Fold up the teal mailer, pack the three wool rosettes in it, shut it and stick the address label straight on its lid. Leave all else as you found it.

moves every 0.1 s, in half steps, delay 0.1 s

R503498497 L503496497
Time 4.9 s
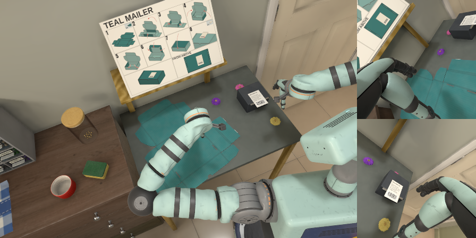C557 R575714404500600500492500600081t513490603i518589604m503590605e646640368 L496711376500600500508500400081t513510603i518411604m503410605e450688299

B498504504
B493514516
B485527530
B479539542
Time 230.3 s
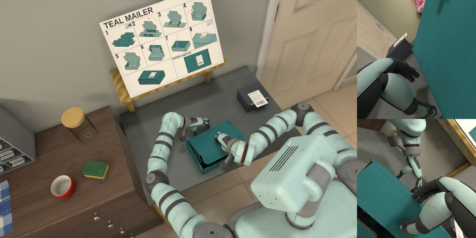C557 R515746369492598518458481589047t512509604i518568605m504569605e592714380 L496767401520598501413518454060t513497605i518425605m503424605e453721321

R503510497506500503500t500505500 L513498482
R504510498t500504500 L508498488
R500510503501502501500t500503500i500498500 L505496494
R499510507501502501500i500499500m500500501
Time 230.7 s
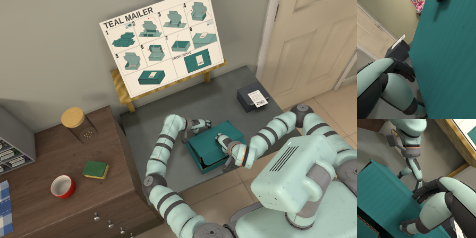C557 R515748369490597521459477588047t512508605i518566605m504568605e592716380 L497767399520598501413518453060t512497605i517425605m503424605e451722320

R498512509t500506499
R499514507504500501500t500508499m500499500 Li501499500
R503518500512500505500t501511499i500499500
R505522491515500508500t501509500 Li502499500
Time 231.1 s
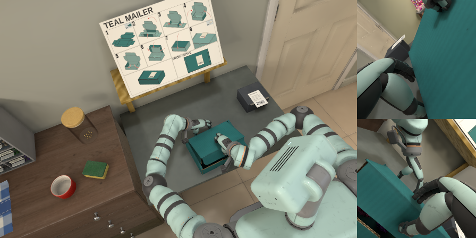C557 R515751370488596525459472587047t512507604i518565605m504567605e592718379 L497767399520598501413518453060t512497605i517425605m503424605e451722320

R509524487517500508500t500507500i500501500 Lt502500499
R509522484516500506500t500505500
R508516485512500505500t500504500m500499500
R506510490507500504500t500503500i500501500m500499500
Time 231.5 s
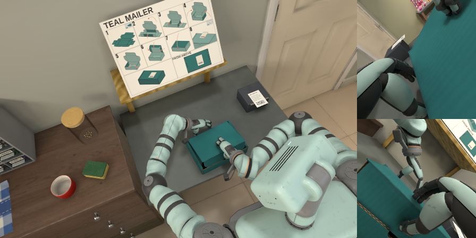C557 R516755368483592536461460583048t512508604i518567605m504569605e593724377 L498768399520598501413518453060t513497604i518424605m503424605e451722320

R504504493
Rt500504500i500499501 Lt500500501
Rm500497500
Rt500504500i500497500m500496500
R503502497494500497500t500504500
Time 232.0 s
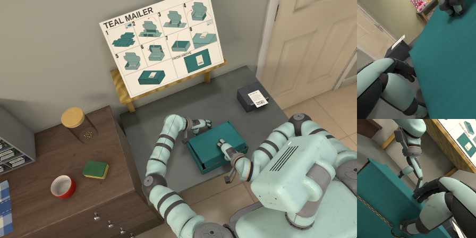C557 R516755367482591538461458582047t512509604i518568605m504570606e593726376 L498767399520598501413518453060t513497605i518424605m503424605e451722320

R503504497485500492500e500488506
R503506497478500488500t500503500i500499500m500498500 Li499500500
R504510496474500487500t500501500
R504512496472500489500t500501500i500501500m500499500
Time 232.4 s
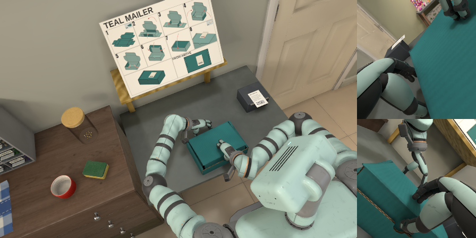C557 R517758366489597524459474587044t512511605i518566605m504569606e593724377 L498767399520598501413518454060t513497605i518424605m503424605e451722320

R503514497475500489500
R501514499480500490500t500499500i500502500m500500499
R500514497483500492500
R500510497488500495500
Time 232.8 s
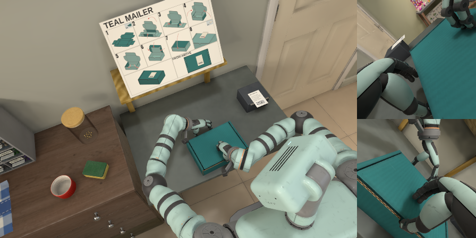C557 R517762365496600508457492590045t512511605i518568605m504569605e594723378 L498767399520598501413518454060t513497605i518424605m503424605e451722320

R501504499494500497500
Rm500499501
Ri500501501m500499501
R501502499 L497492500
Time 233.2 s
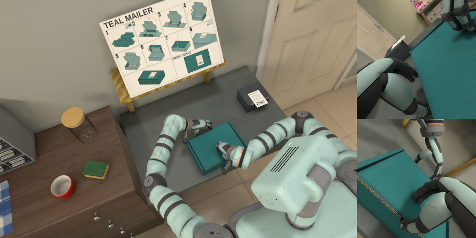C557 R517761365497600506457494590045t512511605i518568605m503569605e594723378 L498767399520598501413518454060t513497605i518424605m503424605e451722320

R501496499 L492480503
R503486500 L490468505
R506472503501500501500 L489456503
R519456512510502504500 L493452499500502506500
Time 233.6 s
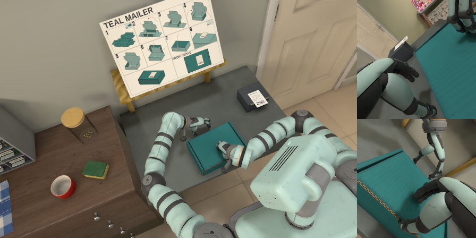C557 R517759366497600506457494590046t512511605i518569606m503569605e594721379 L495762400520598500413518454060t513497605i518424605m503424605e450719320

R537444528520504507500 L504454493499504513500
R553444539523502510500 L512460487495510520500
R569452546525502511500e580472515 L516462482494514527500
R581464551525504509500 L519464479495516533500
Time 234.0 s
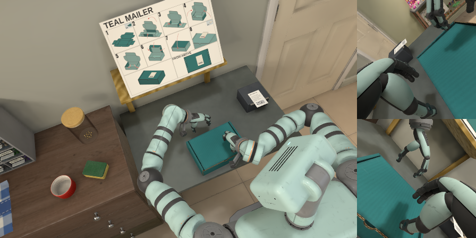C557 R528747375490597522460476588046t512511605i518569606m503568605e606715382 L496753398505600498409504459060t513497605i518424605m503424605e449710323

R588474554525504509500 L520466478493518534500
R590484559525502509500 L516472479495514530500e518452522
R590494561526502510500 L513480482496510523500
R587502567526504510500e616468467 L508488488496508513500
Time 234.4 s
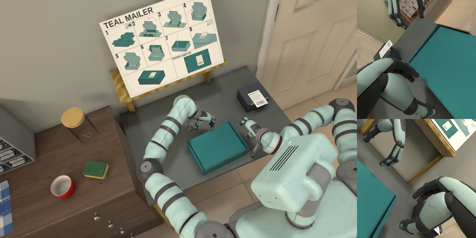C557 R548744389483590540465457583046t512511605i518569606m503568605e633710379 L499747394482598494407481470060t513497605i518424605m503424605e452700326

R587508577528504511500e608464460
R586510584528504511500e595466454
R583512585528502511500i500499500e577472453 L499496499
R572510572525502511500e552482463
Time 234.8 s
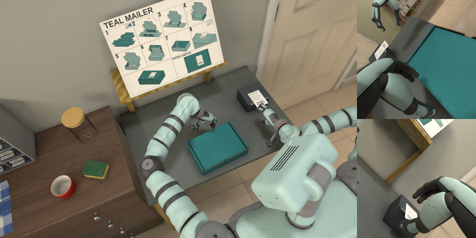C557 R567746408477578558471438573046t512511605i518569606m503568605e654702369 L499747394480598494406479472060t513497605i518424605m503424605e452699327

R553506552517502508500
R530502532510502504500
R511498512
R500496500503500500500
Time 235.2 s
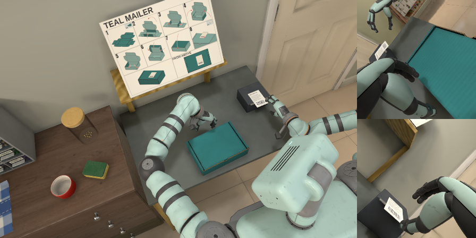C557 R575748417475572564474431568045t512511605i518568606m503568605e659701365 L499747394480598494406479472060t513497605i518424605m503424605e452700327

hold
hold
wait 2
R496496499 L498498496
hold
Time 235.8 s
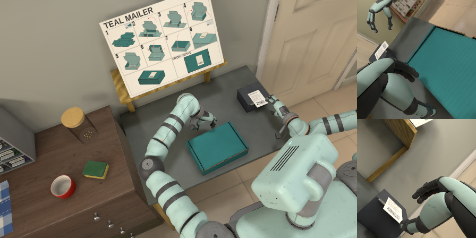C557 R574748417475572565474431567045t512511605i518568606m503568605e659701366 L499747393480598494406479472060t513497605i518424605m503424605e452700327

R497496497
hold
R500496497
R499498499501500501500t500503500i500497500m500497500
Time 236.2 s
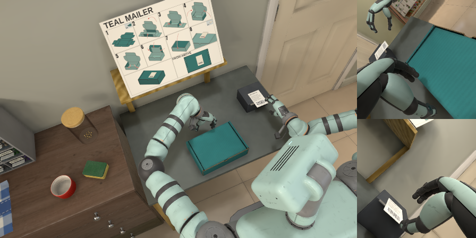C557 R574747417475572565474430567045t512511605i518568606m503568605e659701366 L499747393480598494406479471060t513497605i518424605m503424605e452700327

R497512506506500503500t500505500i500495500m500495500
R495530512512500505500i500495500m500495500
R491542519516500506500t500504500i500494500m500495500
R490546526519500506500t500504500i500493500m500495500
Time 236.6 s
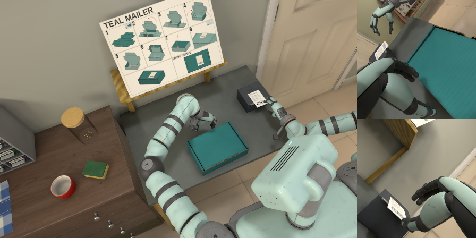C557 R573754420473566570477425562035t512515605i518563606m503563605e656709367 L499747393480598494406479471060t513497605i518424605m503424605e452700327

R489534528516500506500t500504500i500493500m500495500e471542512
R487518526512500505500t500504500i500493500m500495500
R488506522t500505500i500493500m500495500
R491502516504500501500t500505500i500493500m500495500
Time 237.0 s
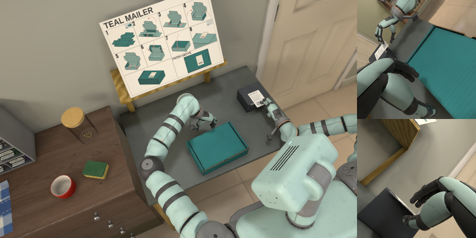C557 R570759427471558576479419554023t513520605i518554606m504557605e651715368 L499747393480598494406479472060t513497605i518424605m503424605e452700327

R495498509t500505500i500492499m500494500
R499498501t500505500i500492499m500494500
Rt500505500i500493500m500494500
Rt500505500i500495500m500494500
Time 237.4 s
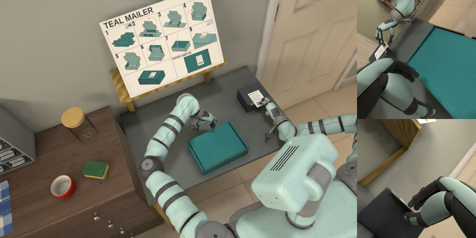C557 R570760428470557577480418553009t513526605i518545606m504549606e651716369 L499747393480598494406479471060t513497605i518424605m503424605e452700327

Rt500505500i500500499m500494500
Rt500506500i500501499m500494500
Rt500506499i500501499
Rt500506499i500501499m500499499
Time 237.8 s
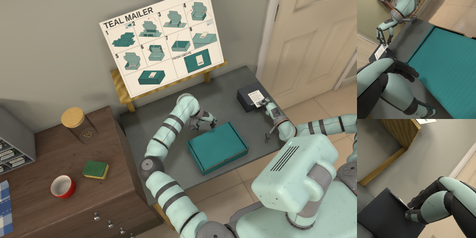C557 R570759428470557577480418553003t513530605i518544606m503545606e651716369 L499747393480598494406479471060t513497605i518424605m503424605e452700327

Rt500507498i500493498m500497498
Rt501509497i499491497m500495497
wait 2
R500494497t501510497
R500488497t501511497i500492497
R500484497t501511496i500491496
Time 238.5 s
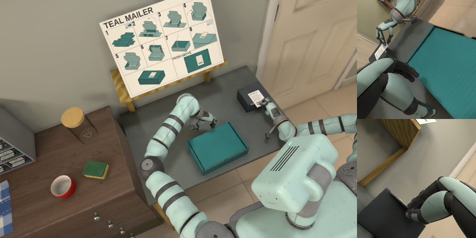C557 R570759428470557577480418553000t513531605i517542605m503544605e651716369 L499747393480598494406479471060t513497605i518424605m503424605e452700327

R500482497
R501478496t501510497i498490496
R501472493
R501466493
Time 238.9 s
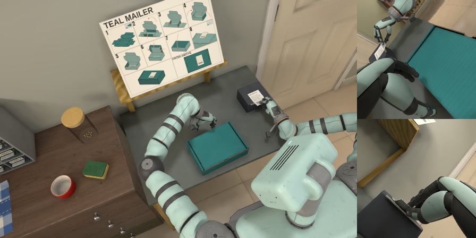C557 R570755428471557576480418554000t512534604i518542605m503543605e652713369 L499747393480598494406479472060t513497605i518424605m503424605e452700327

R501464493e504476504
R501460493
R502454491
R505450486
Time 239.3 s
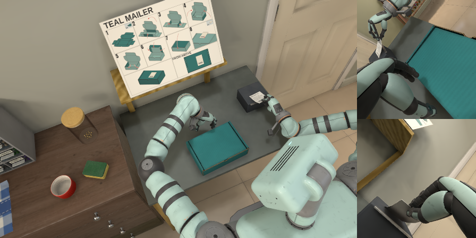C557 R570747427471557576480418554000t512533604i516541605m503543605e654708368 L499747393480598494406479472060t513497605i518424605m503424605e452700327

R505456483
R502472489
hold
hold
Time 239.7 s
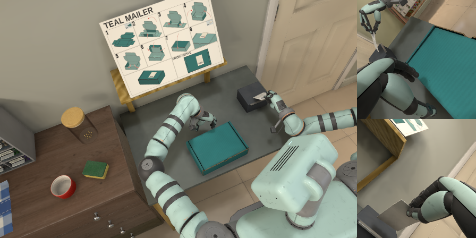C557 R571740424471557576480418554000t512533604i516541605m503543605e657704367 L499747393480598494406479471060t513497605i518424605m503424605e452700327

hold
R485494487499500501500 Lt500498500i500503500m500503500
R467494471e478514515 Lt500493500i500508500m500508500
R446492452497502503500e462528522 Lt500489500i500512500m500512500
